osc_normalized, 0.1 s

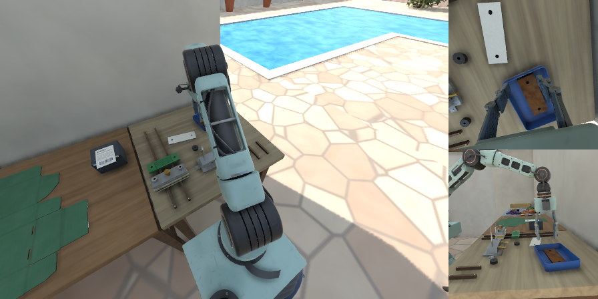R 658 -161 86, 5 1 -100, 100 -3 5, 69. Camera -15 94 625, 54 -34 -77, -54 -84 0

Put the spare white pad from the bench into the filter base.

[-0.046, 0.171, -0.011, 0.004, 0.016, -0.055, 0.00]
